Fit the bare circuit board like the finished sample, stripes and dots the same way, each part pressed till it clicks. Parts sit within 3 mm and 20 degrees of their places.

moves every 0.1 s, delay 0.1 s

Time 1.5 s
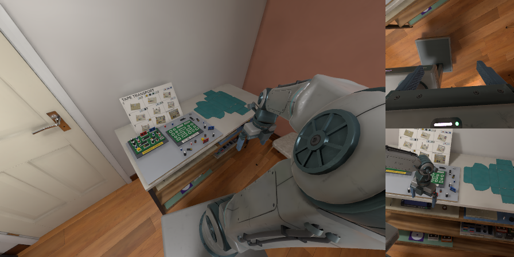C544 R563613341500600500596500527110e537522263

hold
B500500497
B500500488
B500500475
B500500462
R501500500 B500500451
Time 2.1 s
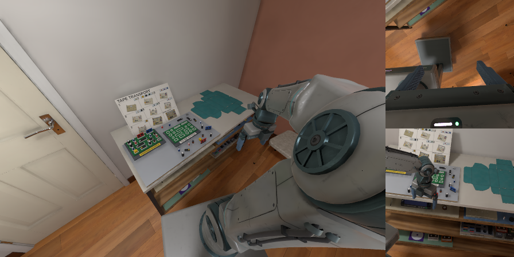C544 R563613341500600500596500527110e537522263

B500500442
B500500434
B500500427
B500500422
B500500419
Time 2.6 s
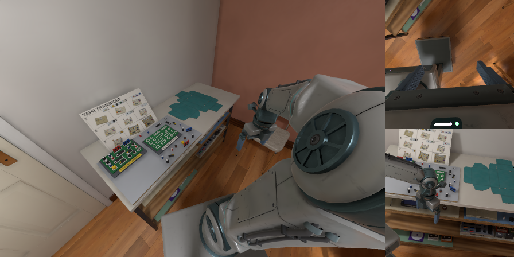C544 R564613341500600500596500527110e537522263

B500500419
B500500420
B500500423
B500500427
B500500434
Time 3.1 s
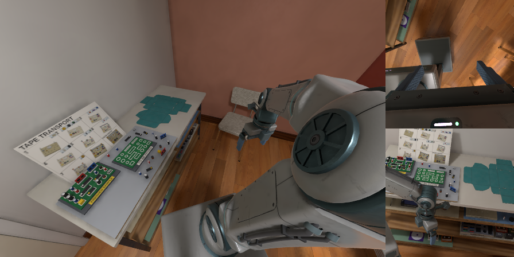C544 R564613341500600500596500527110e537522263

B500500443
B500500454
B500500464
B500500476
B500500488
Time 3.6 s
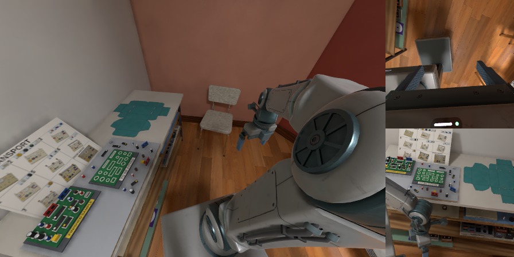C544 R564613341500600500596500527110e537522263

R499500500 B503500491
B511500481
R500500501 B522499461
B530499444
B535498435
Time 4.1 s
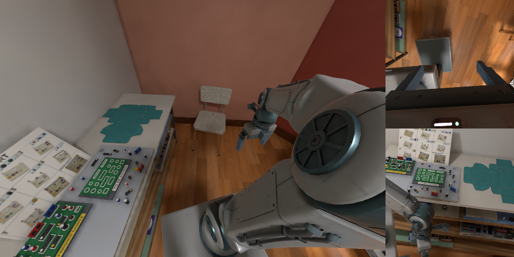C544 R563613341500600500596500527110e538522262

R501500499 B535498435
B533498440
B526499452
R500500500 B518499468
hold
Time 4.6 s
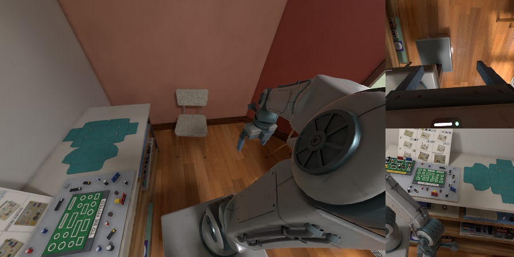C544 R564613340500600500596500527110e537522263

B502500503
R499499499 B501500515
R499500500 B504500524
B506500532
B507500540
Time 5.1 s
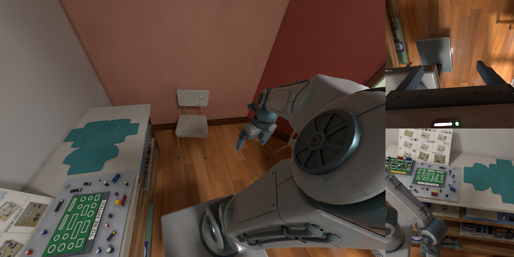C544 R563613340500600500596500527110e537522263

B509500548
R499500500 B510500555
R499500501 B512500562
B513501568
B514501574
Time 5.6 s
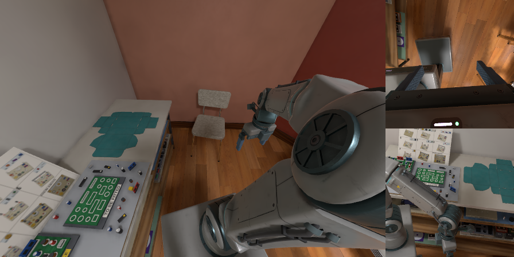C544 R563613341500600500596500527110e538522262

B514501579
B515501582
B515501585
B516501586
B516501586
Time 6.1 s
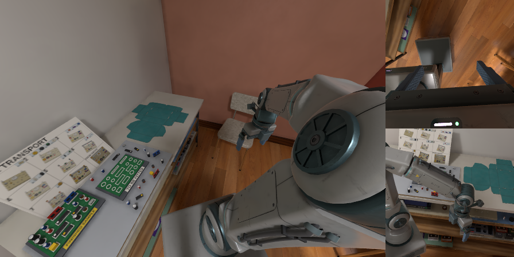C544 R563613341500600500596500527110e537522263

B516501586
B515501585
B515501583
B515501578
B514501574
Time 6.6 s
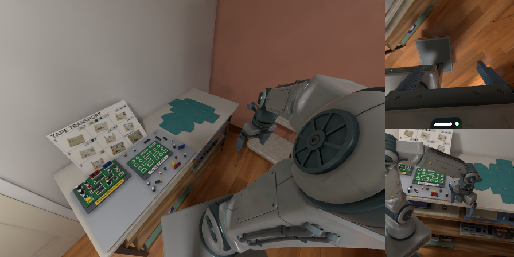C544 R563613341500600500596500527110e538522262

B513501568
B511501562
B510501554
B509501547
B508501539
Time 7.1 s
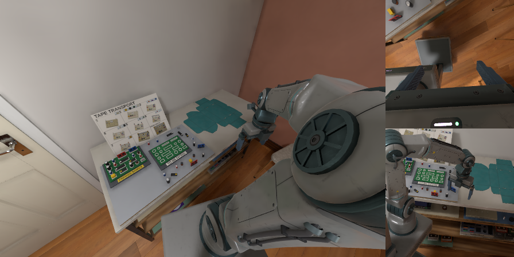C544 R563613341500600500596500527110e537522263

B506501530
B504500521
B502500511
R501500500
hold
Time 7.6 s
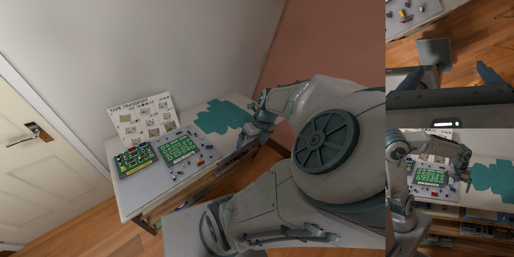C544 R563613341500600500596500527110e537522263

hold
hold
hold
R500499501
R500498506500500499500
R499496513500499497500
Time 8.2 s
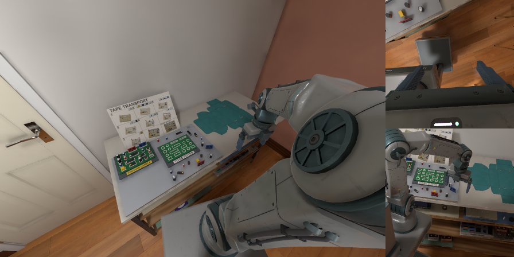C544 R563613341500600500596500527110e537521264

R497495521500498495500
R495493529500497494500
R492493537500497494500
R487494544500496493500
R482497550500495493500
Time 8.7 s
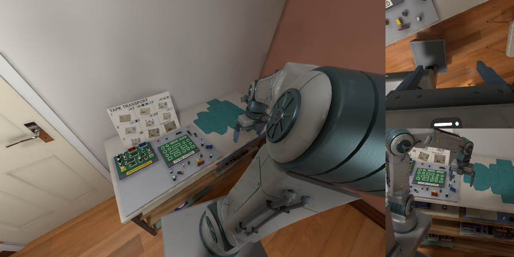C544 R561610355509600500595491531110e531521278

R476500555501494493500e482505546
R470506559501493494500e484509548
R465512560501492496500e484513551
R458518560500491498500e483517552
R453524558500492499500e485520553
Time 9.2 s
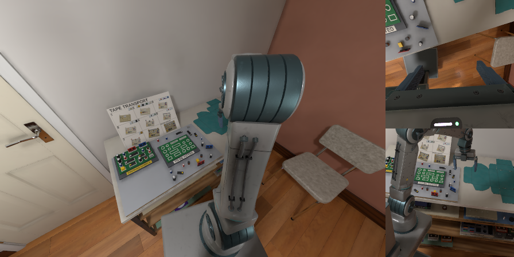C544 R545613385519598502589482543110e521526305

R450530554500492501500e487524551
R447535550500492503500e489526549
R447537544500493504500e490529546
R448538538499494505500e492530542
R451537531499495507500e494530537
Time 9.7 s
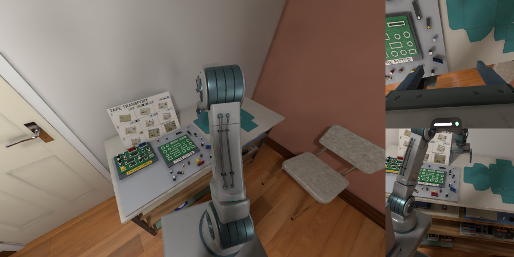C544 R518630411515599503583486554110e515541330

R455534526499497507500e496528532
R460531520499498507500e497526527
R467526516499498506500e498523522
R474521512500498506500e499518516
R481515508500499505500e500513511
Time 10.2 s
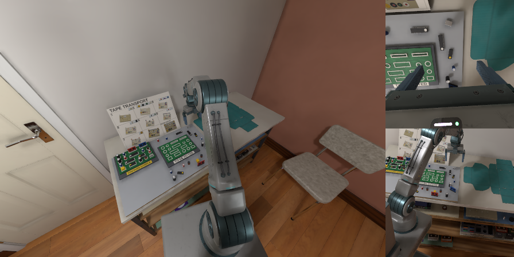C544 R498645422505600500581496559110e514552342

R488509504e500508507
R494504502
hold
hold
R501500500500500500472
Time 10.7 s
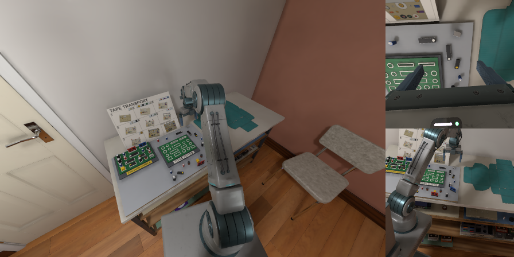C544 R492650424500600500580500559110e513557346

hold
R500500499500500500460
R500500498500500500472
R500501498500500501460
R501508498500500501472
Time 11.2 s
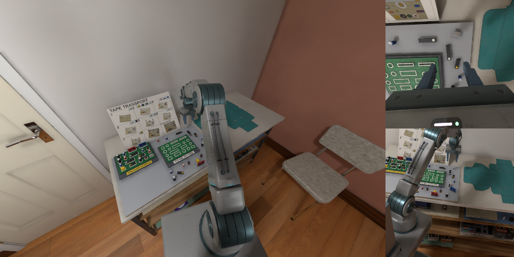C544 R492650424500600500580500559054e513556346

R501517499
R500530499500501500500
R500538499
R500534499
R500523499
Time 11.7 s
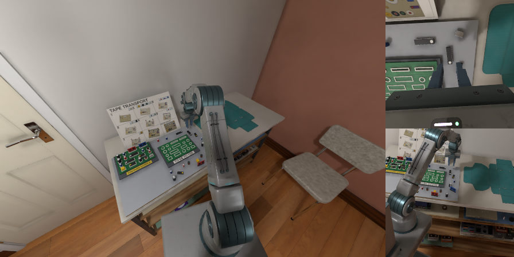C544 R492663423500600500581501559026e513562350

R500511499
hold
R500500500
hold
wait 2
R500510500
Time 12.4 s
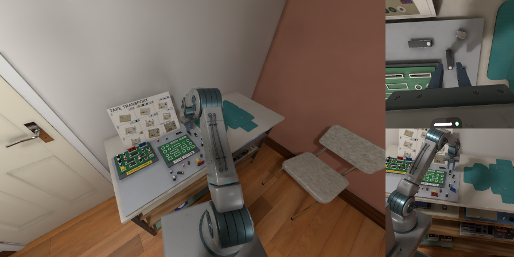C544 R492668423499600500581500559026e513563350

R500519499501500499500
R500521499
R500515499
R500510500
R500507500500500500474
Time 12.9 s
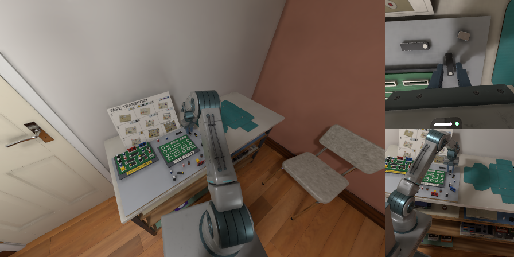C544 R492676423500600501581499559026e512567353

hold
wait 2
R500500500
R500494500
R499487499500501500500
R497480495500506501500
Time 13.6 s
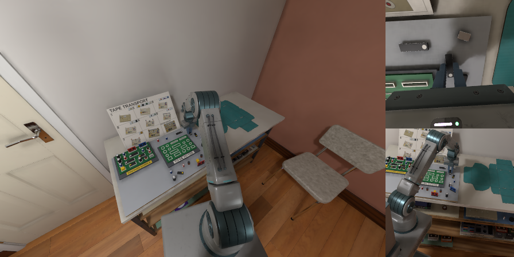C544 R492675423500600501581499558014e512567352

R494478490500514501500
R488483482500525500500
R483491474500535500500
R479497469500542500500
R478499466500546501500
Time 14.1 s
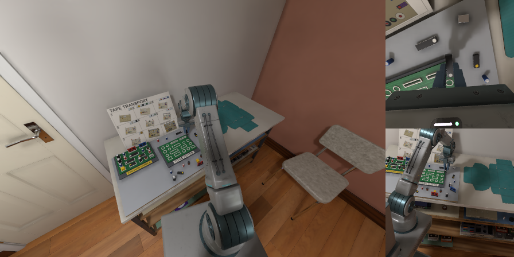C544 R485667412500600501599500512014e504556343

R478501466500548501500
R478500466500548501500
R479500466500546500500
R480501468500544500500
R483504474500537501500
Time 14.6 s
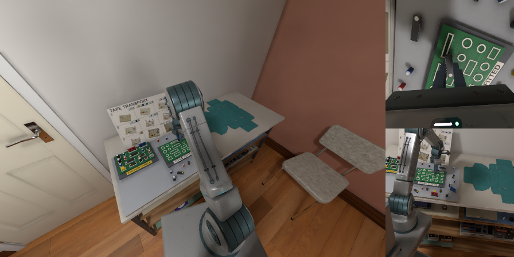C544 R475668396500600501580500440014e493550333

R487507481499527501500
R493507489499515500500
R497506496500507500500
hold
hold
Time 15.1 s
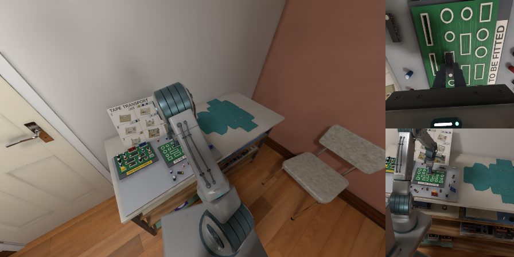C544 R470671389500600500554501416014e486550328

hold
hold
R501502499
R502505499
R501509499
R501513500
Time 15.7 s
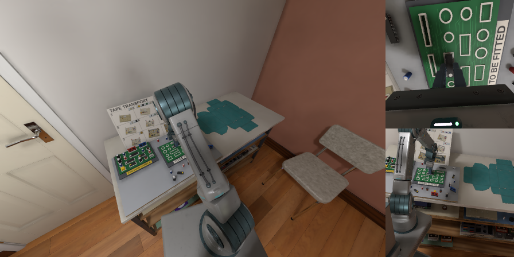C544 R471672388499600500554501416014e486550328

R501517500
R501522500
R501522500
R501520500
hold
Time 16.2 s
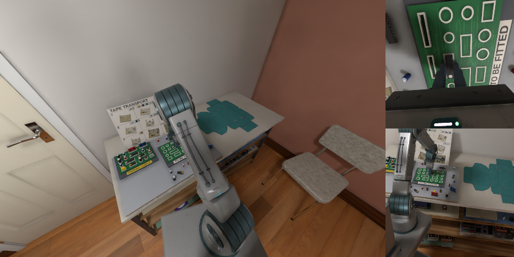C544 R470674389499600501554501416014e486551330

hold
R501509500
R501500500
R500498500
R500498500500500500500
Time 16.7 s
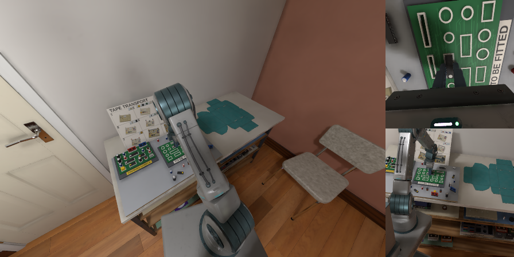C544 R471673388499600500554501416014e486551329

hold
hold
R500497500500500500510
R500497500500500500507
hold
hold
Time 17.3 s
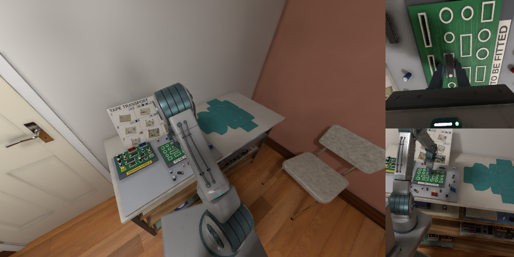C544 R471672388499600501554501416024e486550329

R500499500
R500495500
R501489506
R501486517
R503488532500499500505
